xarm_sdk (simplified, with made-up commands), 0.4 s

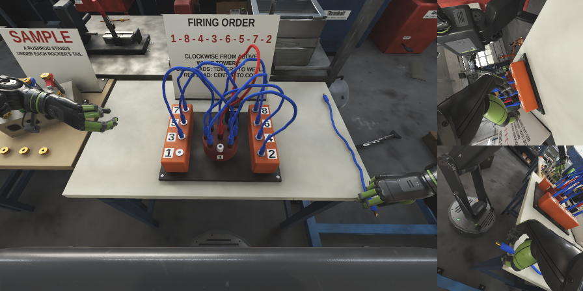R 241 -465 872, -3 0 -100, 4 100 0, 30, tips 15 24 124, 24 69 125, 6 70 126, -10 40 62, -22 39 56. L 472 340 1001, 55 -67 -50, 77 64 0, 40, tips 15 -19 125, 24 -74 125, 6 -74 126, -10 -40 66, -22 -40 59. Base. Head 0 57. Camera 92 0 1428, 54 0 -84, 0 -100 0
right.set_servo_cartesian([241.0, -465.0, 872.0, -179.9, -1.5, 177.8])
right.set_gripper_position(268)
right.move_thumb(15.0, 24.1, 124.2)
right.move_index(23.9, 69.2, 125.2)
right.move_middle(5.8, 69.7, 125.6)
right.move_ring(-10.2, 40.1, 61.9)
right.move_little(-21.7, 38.8, 56.0)
left.set_servo_cartesian([472.4, 339.5, 1001.0, -179.8, 60.2, 129.8])
left.set_gripper_position(357)
left.move_thumb(14.8, -19.0, 124.8)
left.move_index(24.0, -74.4, 125.0)
left.move_middle(6.3, -74.3, 125.6)
left.move_ring(-10.4, -39.9, 66.4)
left.move_little(-21.8, -39.6, 59.4)
base.move(0.0, 0.0, 0.0)
head.move(0.0, 57.2)

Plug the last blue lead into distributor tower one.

right.set_servo_cartesian([240.8, -466.2, 871.1, -179.8, -2.0, 178.3])
right.set_gripper_position(191)
right.move_thumb(15.0, 28.2, 124.2)
right.move_index(23.9, 65.2, 125.2)
right.move_middle(5.8, 63.7, 125.6)
right.move_ring(-10.2, 40.2, 65.7)
right.move_little(-20.7, 38.8, 58.9)
left.set_servo_cartesian([472.4, 339.7, 1000.9, -179.7, 60.2, 129.9])
left.set_gripper_position(356)
left.move_thumb(14.7, -19.2, 124.8)
left.move_index(24.0, -74.7, 125.3)
left.move_middle(6.3, -74.5, 125.6)
left.move_ring(-10.5, -40.1, 66.4)
left.move_little(-21.6, -39.5, 59.5)
base.move(0.2, -0.1, 0.0)
